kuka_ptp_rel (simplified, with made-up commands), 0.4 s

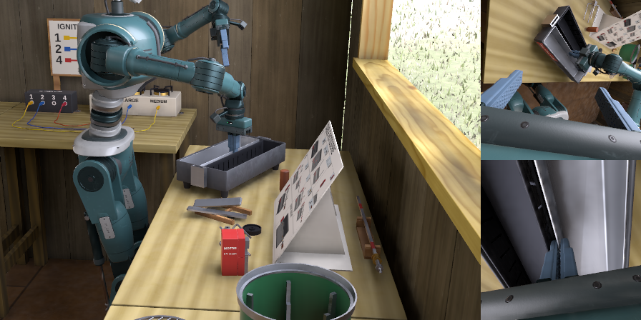R joints 85 19 -107 99 -99 72 -158, 408 -33 85, 1 0 -100, -87 49 -1, 2. L joints 11 78 16 119 121 -87 41, 356 289 359, 18 -64 -74, 2 -76 66, 110. Torso joints 496. Base. Camera 508 -2014 705, -4 95 -31, 100 5 2

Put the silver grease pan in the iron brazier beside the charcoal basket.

R: PTP_REL {A1 0.01, A2 -0.28, A3 -0.14, A4 0.31, A5 -0.32, A6 0.12, A7 0.65}
R: GRIP(17.4)
